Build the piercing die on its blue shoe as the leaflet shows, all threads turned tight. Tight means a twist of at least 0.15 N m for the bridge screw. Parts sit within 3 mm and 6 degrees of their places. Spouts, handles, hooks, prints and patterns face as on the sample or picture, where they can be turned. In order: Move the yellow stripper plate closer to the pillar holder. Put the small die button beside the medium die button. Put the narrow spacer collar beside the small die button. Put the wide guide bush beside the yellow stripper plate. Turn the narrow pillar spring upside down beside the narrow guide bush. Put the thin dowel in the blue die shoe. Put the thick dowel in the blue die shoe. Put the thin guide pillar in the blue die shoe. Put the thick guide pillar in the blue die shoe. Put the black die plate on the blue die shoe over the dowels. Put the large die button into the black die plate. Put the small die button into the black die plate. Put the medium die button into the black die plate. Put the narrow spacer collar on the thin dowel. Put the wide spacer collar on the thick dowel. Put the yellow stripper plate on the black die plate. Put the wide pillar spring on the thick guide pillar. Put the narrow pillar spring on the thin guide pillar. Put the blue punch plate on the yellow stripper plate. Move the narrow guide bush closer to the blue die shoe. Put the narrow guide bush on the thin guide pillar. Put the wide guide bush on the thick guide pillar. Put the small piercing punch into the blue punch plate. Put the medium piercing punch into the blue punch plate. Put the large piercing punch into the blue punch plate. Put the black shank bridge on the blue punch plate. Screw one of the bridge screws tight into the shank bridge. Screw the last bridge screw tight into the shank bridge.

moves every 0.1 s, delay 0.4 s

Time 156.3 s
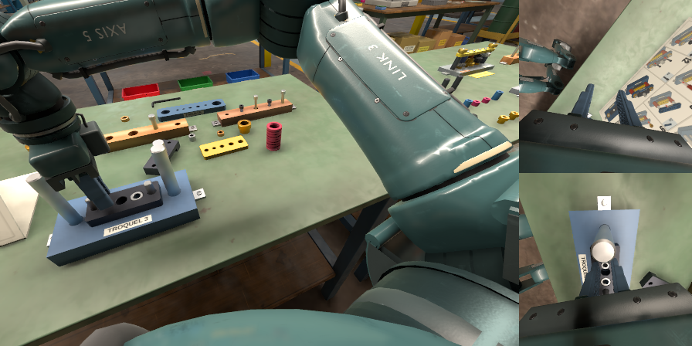C543 R440570309500600500441500581019e514509326 L380540260500600500422500562040e380516192 E468543

hold
R500501500
hold
R500501500
R500502500
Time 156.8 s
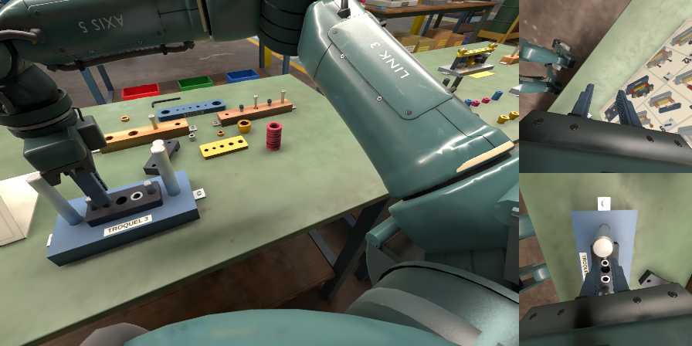C543 R440569309500600500441500581013e514508326 L380540260500600500422500562040e380516192 E468543

R500504500
R500508500
R501511500
R501513500
R501518501
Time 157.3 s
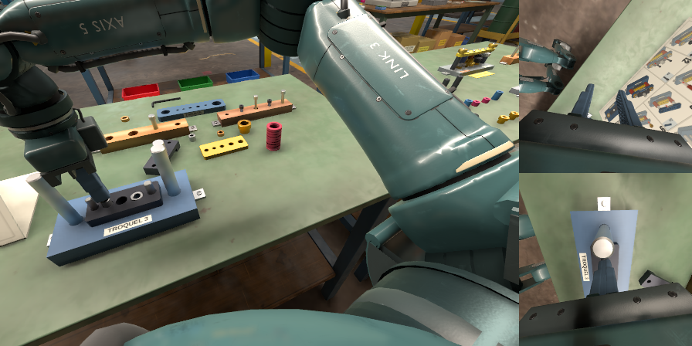C543 R440570309500600500441500581000e513509326 L380540260500600500422500562040e380516192 E468543

R501521501
R501522501500500499500
R502523501
R502523501
hold
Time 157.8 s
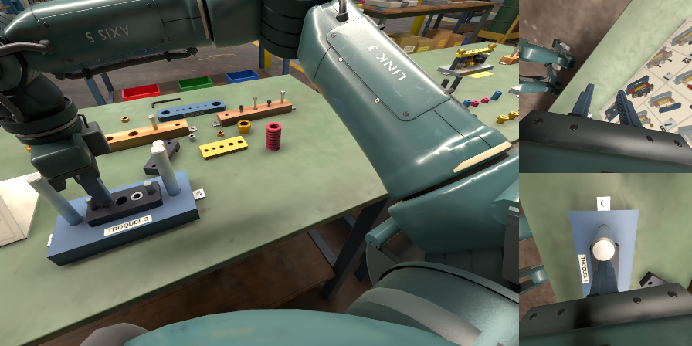C543 R440572309499600500441499581000e513510327 L379540260500600500422500562040e379516192 E468543

hold
R503503507
R505485516500501498529
R509479534500503500500
R514484546500504501500
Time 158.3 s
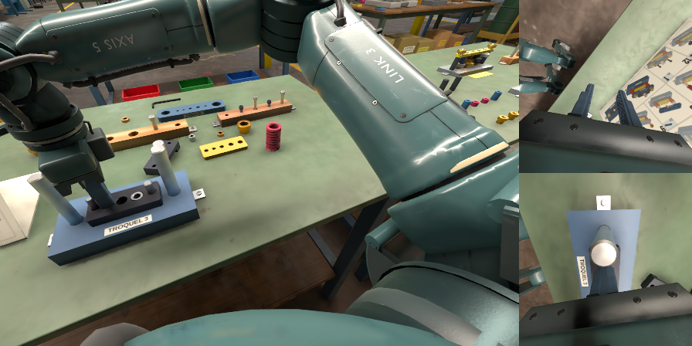C543 R440574309499600500441499581000e513511328 L379541260500600500422500562040e379517192 E468543

R517494555500505500500e521500510
R517498557500506500500
R517498557501506500500
R518501558501505500500
R518504558500505500500
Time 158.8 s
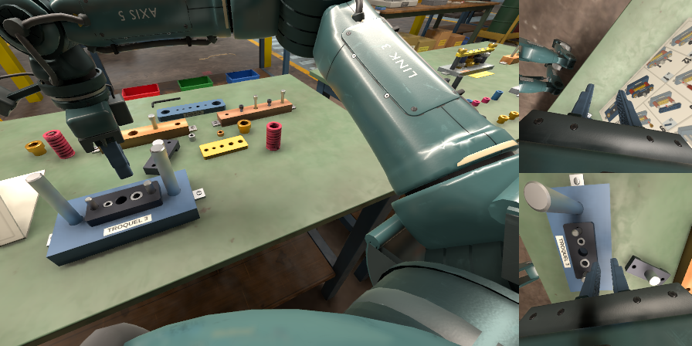C543 R446567328500600499446501584028e522510331 L380540260500600500422500562040e380516192 E468543

R517508555500506500500
R514513548501505500500
R511519538501504500500
R507522524
R503521511500501499500
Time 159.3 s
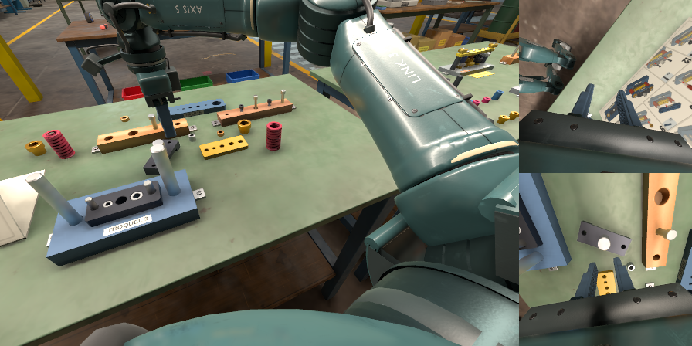C543 R456568360500600499456500590029e527516335 L380540260500600500422500562040e380516192 E468543

R500512503
R499504500
hold
hold
R500504499
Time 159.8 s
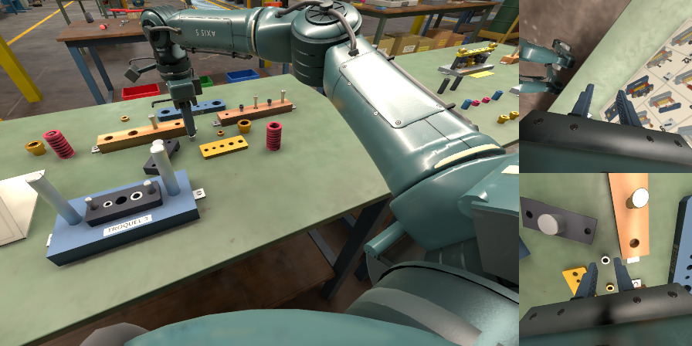C543 R459578372500600500459501591029e526522337 L380540260500600500422500562040e380516192 E468543

R500508499
R500511500
R500511500500500500479
R500507500
R500503500
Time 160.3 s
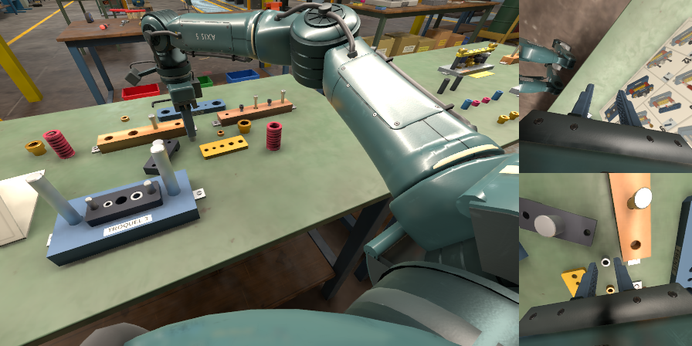C543 R459580371500600500459500591029e526523337 L380540260500600500422500562040e380516192 E468543

hold
hold
hold
R500488499
R499475495
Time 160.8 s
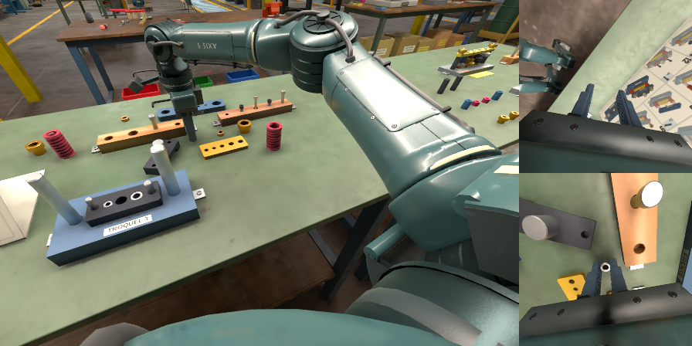C543 R459583371500600500459500591016e526524337 L380540260500600500422500562040e380516192 E468543

R495467481500502501500
R491467465500504500500
R489475452500505500500e504475493
R486484444500505500500
R486490442500506500500
R486493441500506500500
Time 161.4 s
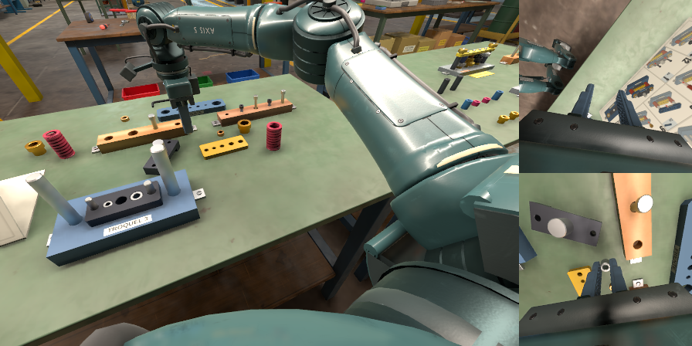C543 R458572366500600500461500592016e527517336 L380540260500600500422500562040e380516192 E468543

R486496441500506500500
R486498442500506500500
R487501447499505500500
R489505456499505500500
R493511471
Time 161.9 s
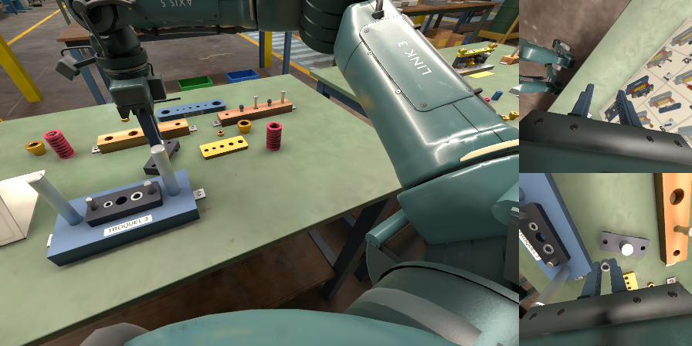C543 R450565334500600501471499596016e525508331 L380541260500600500422500562040e380516192 E468543

R496514485500501501500
R498510494e498500499
hold
R500500500
hold
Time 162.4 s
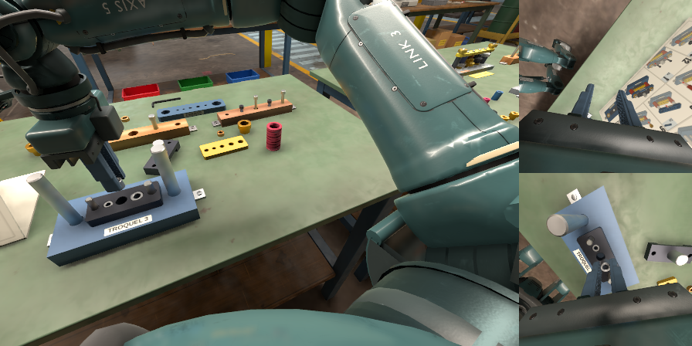C543 R445568311500600500479500598016e518506327 L380541260500600500422500562040e380516192 E468543

hold
R500502501
R500505501
R500505500
R500504500500499500500
R500505500500493500500
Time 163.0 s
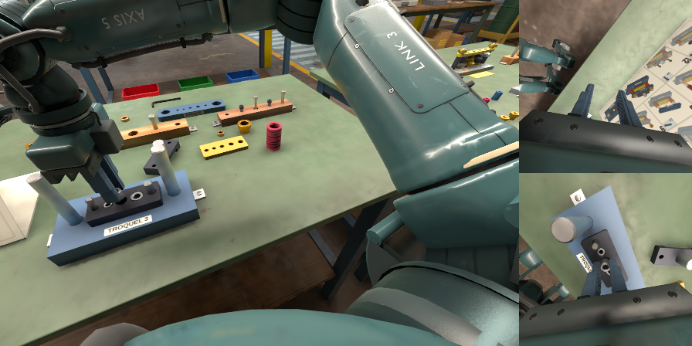C543 R445570310500600500479500598016e518506327 L380541260500600500422500562040e380516192 E468543

R501506500500486500500
R501507501500482499500
R501509501500481499500
R501511501500481499500
R500512501500482499500
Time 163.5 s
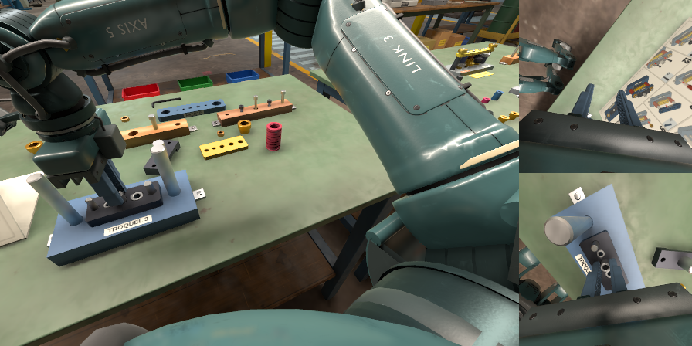C543 R445572311499600500472500596016e518507328 L380541260500600500422500562040e380516192 E468543

R501511501500489499500
hold
R501510501
hold
R501509501500500499510
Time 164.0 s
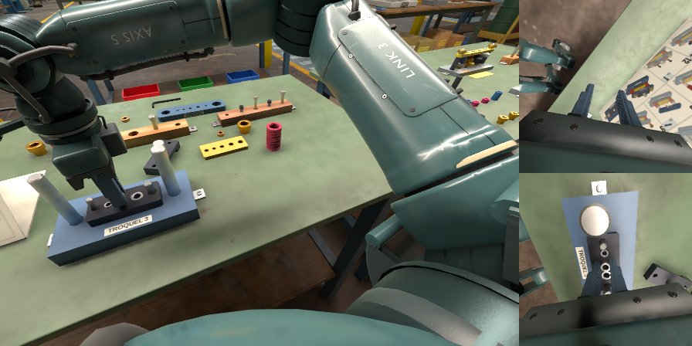C543 R445573311500600500442499582016e518510329 L379541260500600500422500562040e379516192 E468543

R500505501500500499506
R499498500
R500497498
hold
hold
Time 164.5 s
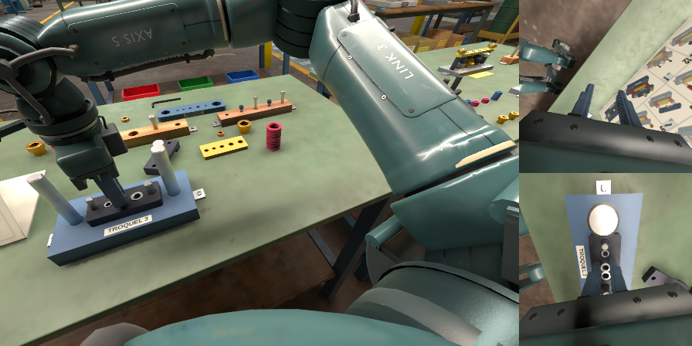C543 R445574311500600500441500581023e518510329 L380541260500600500422500562040e380516192 E468543

hold
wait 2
R500495500
R500490500
R500491500
R500495501499500500478
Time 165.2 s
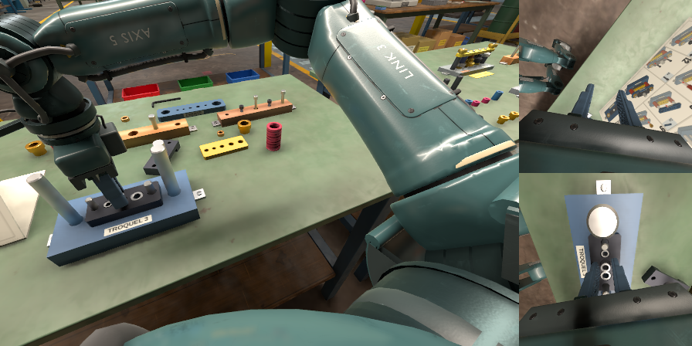C543 R445573310500600500441500581021e518510329 L380540260500600500422500562040e380516192 E468543

hold
R500501500
R500503499
R500504500
R501507500
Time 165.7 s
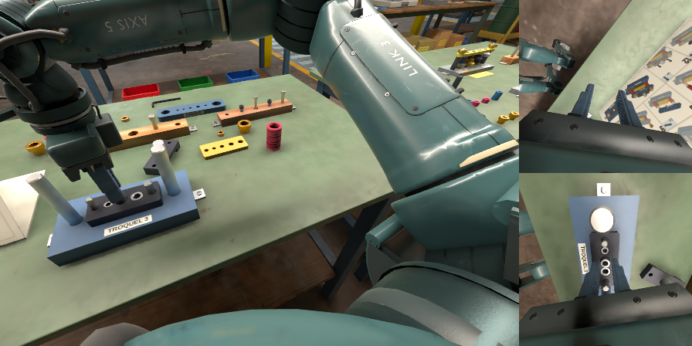C543 R445569311500600500441500581012e518509328 L380541260500600500422500562040e380516192 E468543

R501511500
R501513501
R501517501
R501521501500500499500
R501523501e498505501
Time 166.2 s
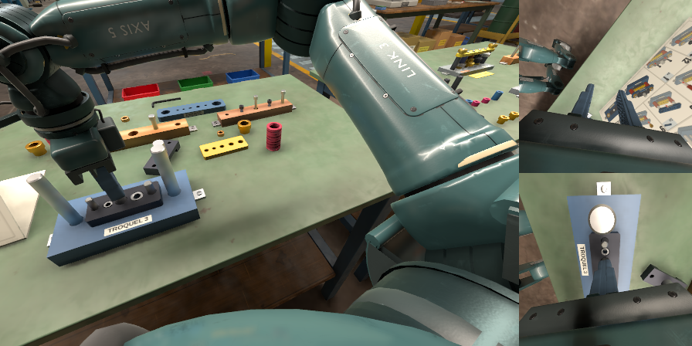C543 R445571311499600500441500581000e518509329 L380540260500600500422500562040e379516192 E468543

R502523501
R502522501
R502522501
hold
hold
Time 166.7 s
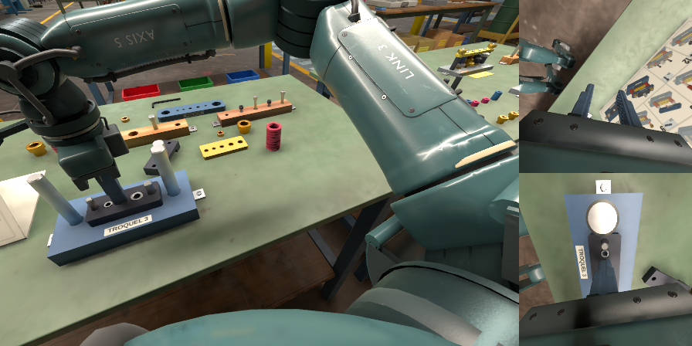C543 R445574311499600500441499581000e518510329 L379541260500600500422500562040e379517192 E468543

R501498501
R501474502
R502452507
R507448514500499501534
R514462530500496500500
R521479545500494500500
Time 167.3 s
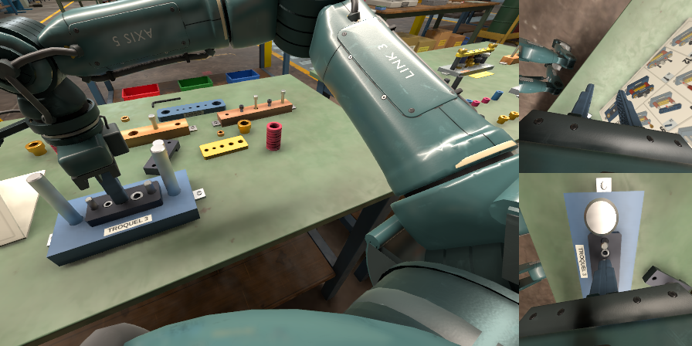C543 R445569311500600500441501581000e519508328 L380541260501600500422501562040e380516191 E468543

R525494552500493500500
R526505553500493499500e524509512
R525513554500493499500e521511511
R524516553500493500500
R524519552500493500500
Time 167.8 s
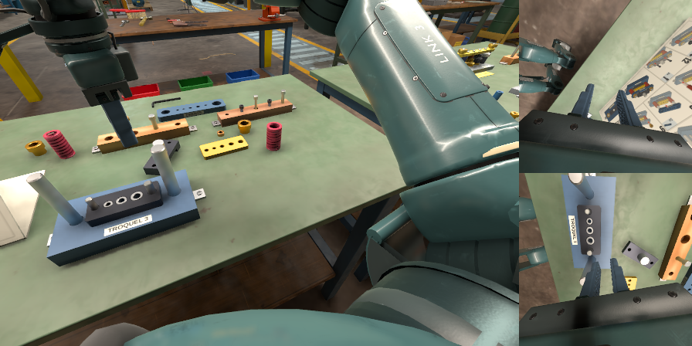C543 R454552329499600500435500576027e529505331 L380540260500600500422500562040e380516192 E468543

R524521551500493500500
R524524549500493500500
R523526547501493500500
R519529540501494500500
R514530531500495500500
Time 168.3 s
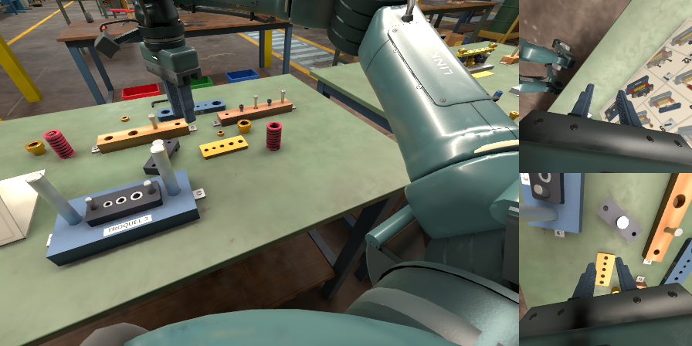C543 R467561359500600499425500567034e539513337 L380540260500600500422500562040e380516192 E468543

R508528518
R504523508
R501513502
R500504500501500500500
hold
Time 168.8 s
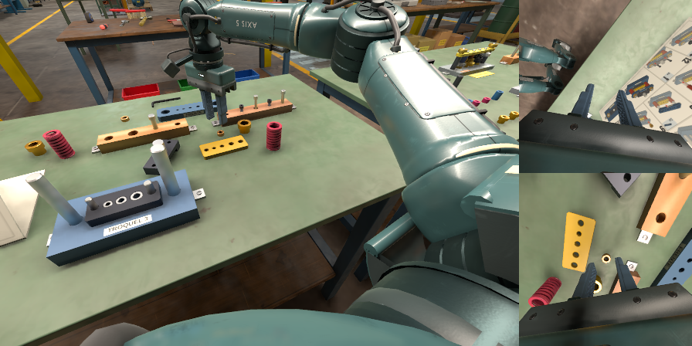C543 R476576378499600499419500559034e542523340 L380540260500600500422500562040e380516192 E468543

hold
R500503499
R499508498
R500511498
R500510499500500500475
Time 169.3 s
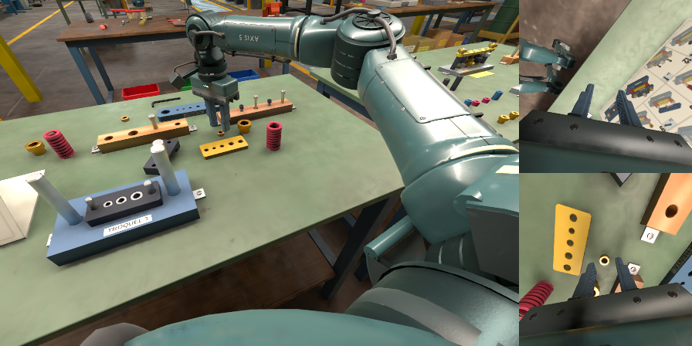C543 R477580379500600500419500559034e542525341 L380540260500600500422500562040e380516192 E468543

R500506500
hold
hold
hold
hold
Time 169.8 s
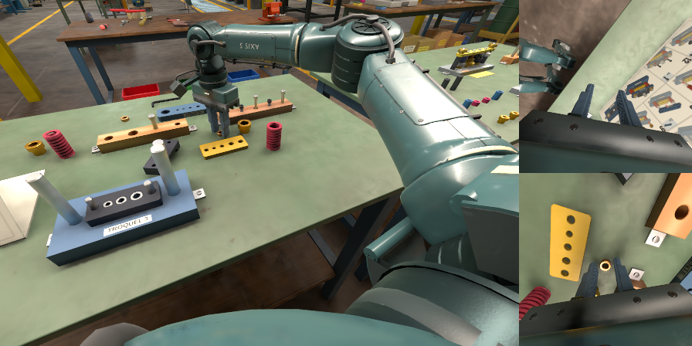C543 R477584378500600500419500559019e543527341 L380540260500600500422500562040e380516192 E468543

R499487498
R496473493e498483496
R487466479500503500500
R479468464500507499500
R473474453500509499500
R470480448500511500500
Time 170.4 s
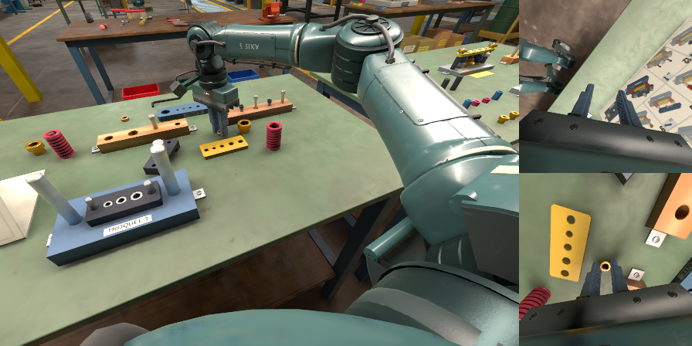C543 R476580377499600500419500559018e543523340 L380540260500600500422500562040e380516192 E468543

R469485446500512500500
R469488446500512501500
R469489446500511501500
R469490445499511500500e472485485
R468491444500512500500
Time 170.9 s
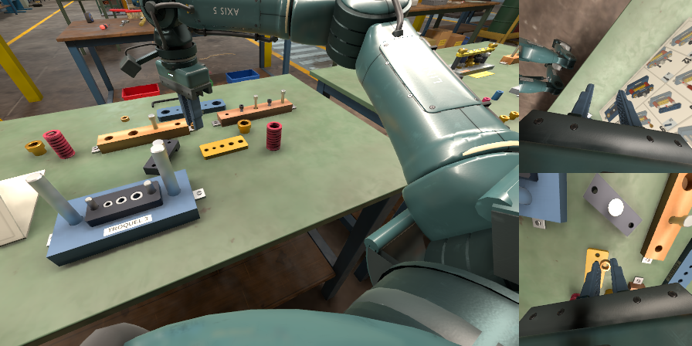C543 R463566354500600500429500571018e535514336 L380540260500600500422500562040e380516192 E468543

R468493446500513500500
R471496450500512501500
R475500457500510501500
R483507470500507500500
R491512484499504500500
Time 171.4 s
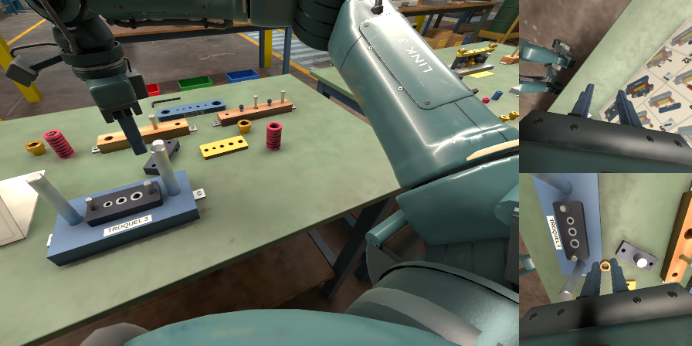C543 R446561324501600501447500585018e519507328 L380540260500600500422500562040e380516192 E468543

R496510494
hold
hold
hold
R501501500
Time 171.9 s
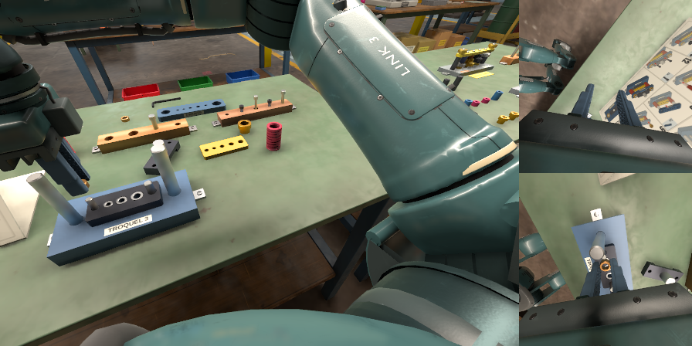C543 R436563307500600500459500591018e510507322 L380540260500600500422500562040e380516192 E468543

R500504500
R500506500
R500506500
R500504501
R500503501
R500504500
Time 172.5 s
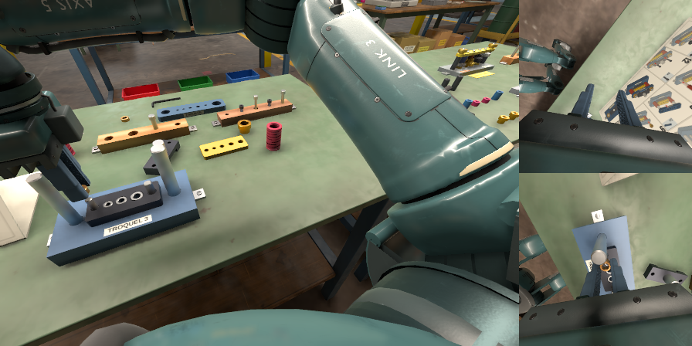C543 R436565306500600500459500591018e510507323 L380540260500600500422500562040e380516192 E468543

R500504500
R500504500
R500505500
R500506500
R500506500
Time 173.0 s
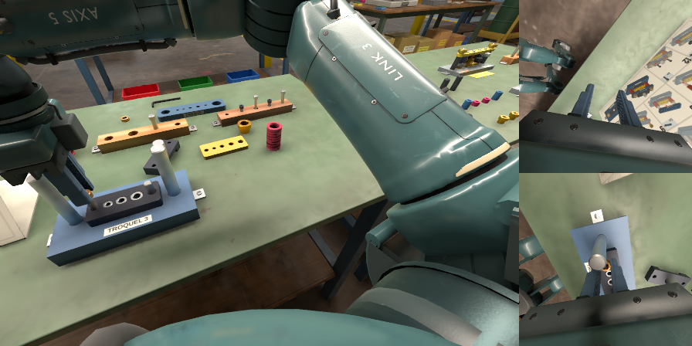C543 R436567306500600500459500591018e510508323 L380540260500600500422500562040e380516192 E468543

R500506500
R500506500
R500505500
R500505500
R500505500
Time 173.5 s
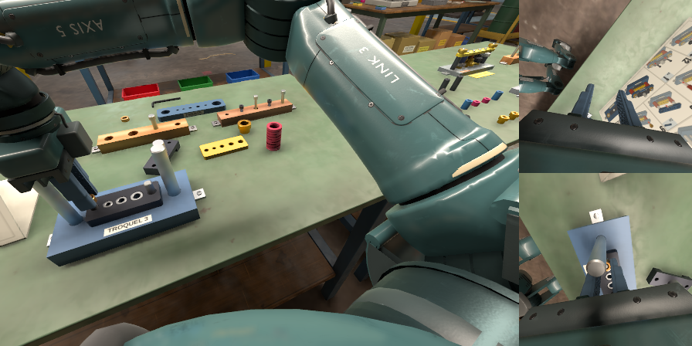C543 R436570307500600500459500591018e510510324 L380540260500600500422500562040e380516192 E468543

R500504500e500498499
hold
hold
hold
R500500500500500500510
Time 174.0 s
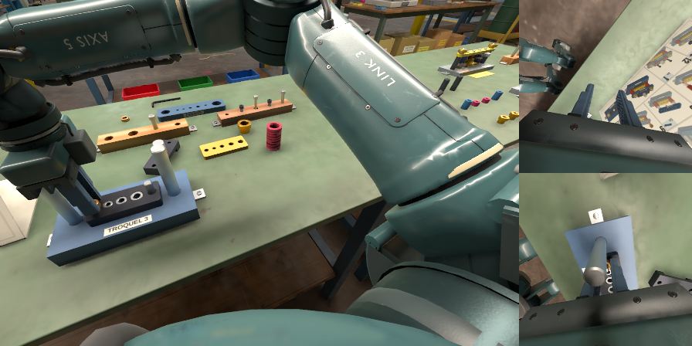C543 R436573307500600500459501591018e509510324 L380540260500600500422500562040e380516192 E468543

R500500500501500500507
hold
R499499500500500500500
hold
R500500500
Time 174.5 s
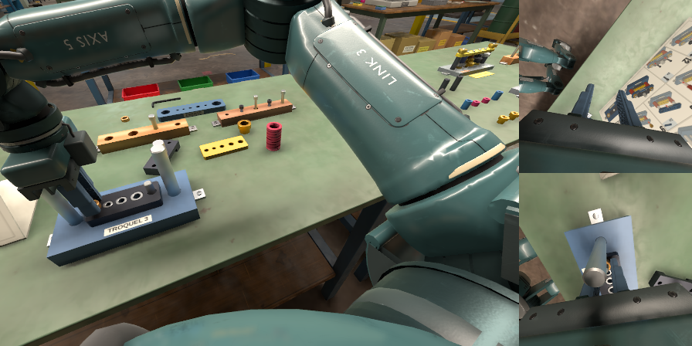C543 R436573307500600500459500591026e509510324 L380541260500600500422500562040e380516192 E468543

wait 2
R500499500 L500499500
R500495500e500495500 L500495500e500494500
R500487500e500487500 L500487500e500486500
R500480500e501480500 L500480500e500480500
R500477500e501478500 L500477500e500478500
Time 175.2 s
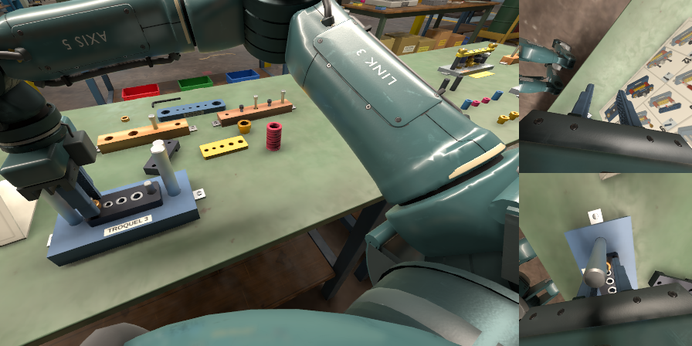C543 R436573307500600500459500591025e509510324 L380540260500600500422500562040e380516192 E468543

R500478500e500478500 L500478500e500478500
R500484500e500482500 L500484500e500482499
R500492500e500490500 L500493500
hold
L500500500
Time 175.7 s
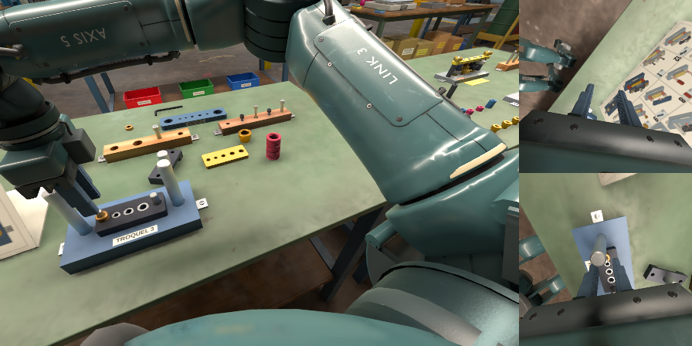C543 R436572307500600500459500591025e509510324 L379540260500600500422500562040e380516192 E468543

R500500500
hold
R500499500
R503492502500501500500
R508482505500503500509
R519476511500510500500
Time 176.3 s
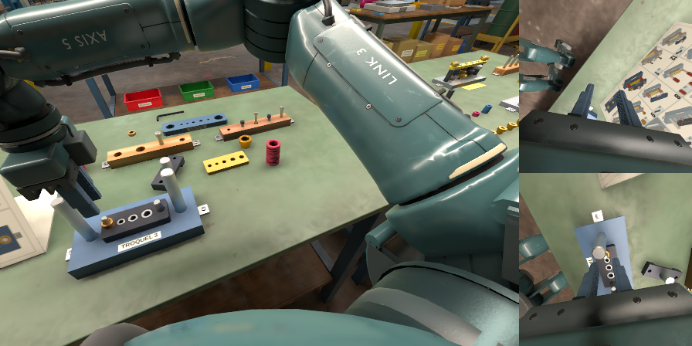C543 R436573307500600500459500591025e509510324 L380541260500600500422500562040e380516191 E468543

R531475519500518500500
R540477524500523500500
R543478526500526500500
R545480527500528500500
R545482527500528500500e547489504
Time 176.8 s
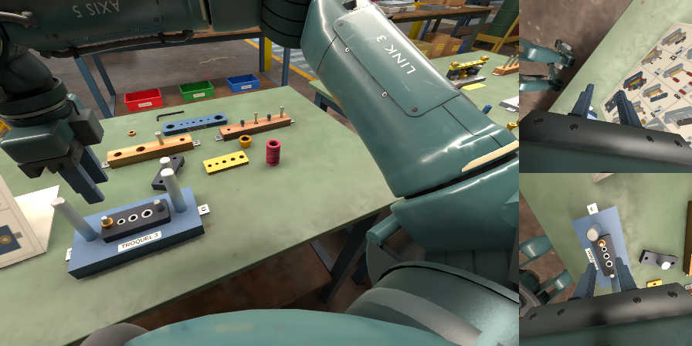C543 R444563312500600500474500596034e519504326 L380541260500600500422500562040e380516191 E468543

R541486525500526500500e542491501
R535491521499523500500e535496500
R525500516500516499500
R515508510500509499500
R506508504500504500500
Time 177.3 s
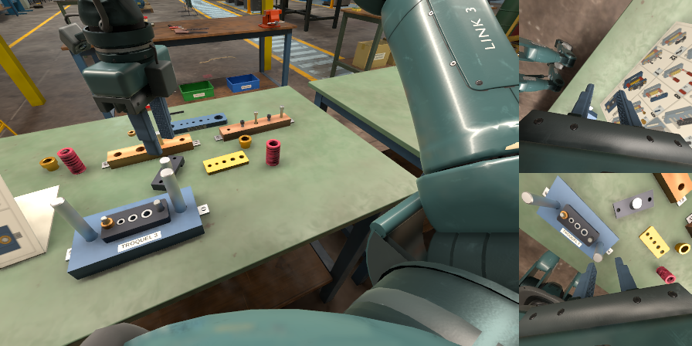C543 R468553326499600500525500597034e544498330 L380541260500600500422500562040e380516191 E468543

R502504501
hold
hold
hold
hold
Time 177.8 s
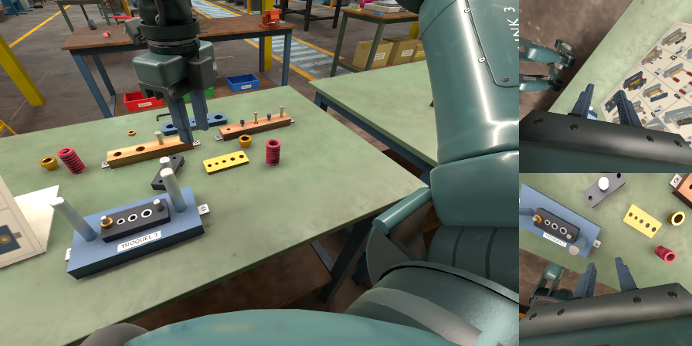C543 R476555331499600500541500591034e552499330 L380540260500600500422500562040e380516191 E468543

R499500500
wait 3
B501502506
B502505520
B503509536
B504512549
B504515559
B505516566
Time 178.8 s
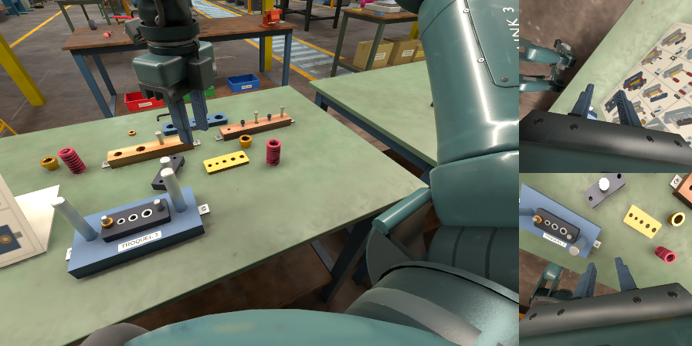C543 R476555331499600500541501591034e550499331 L380540260500600500422500562040e379516190 E468543

B505517568
B505516566
B504515560
R501500500500501500500 B503512550
B503509537
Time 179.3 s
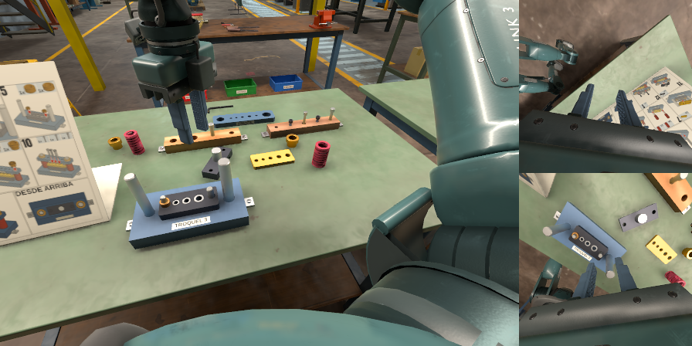C543 R476555331499600500541500591034e548499331 L380540260500600500422500562040e380516188 E468543

R501500500500500500500 B502505521
R500500501 B501502509
B502502512
B505505527
B508508543
